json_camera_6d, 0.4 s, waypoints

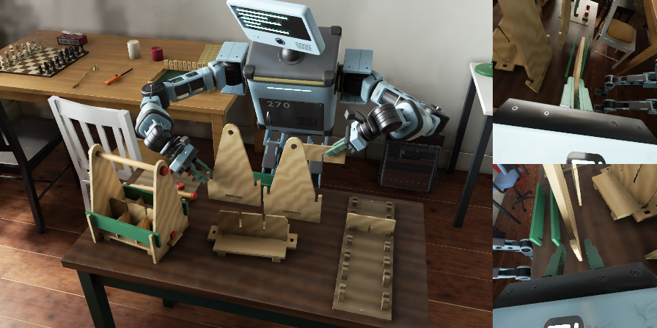R -135 42 1586, 78 61 14, -28 54 -79, 36. L 271 -41 1494, -72 46 51, 23 -55 81, 6. Base. Camera 1010, -2 -83 -56
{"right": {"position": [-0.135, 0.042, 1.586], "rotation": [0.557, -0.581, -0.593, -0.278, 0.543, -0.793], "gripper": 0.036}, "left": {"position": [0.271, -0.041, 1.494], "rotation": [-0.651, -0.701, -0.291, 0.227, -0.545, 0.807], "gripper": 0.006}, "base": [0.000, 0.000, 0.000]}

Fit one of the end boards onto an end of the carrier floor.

{"right": {"position": [-0.087, 0.075, 1.595], "rotation": [0.558, -0.580, -0.593, -0.277, 0.543, -0.792], "gripper": 0.036}, "left": {"position": [0.271, -0.041, 1.494], "rotation": [-0.651, -0.701, -0.291, 0.226, -0.545, 0.807], "gripper": 0.000}, "base": [0.000, 0.000, 0.000]}
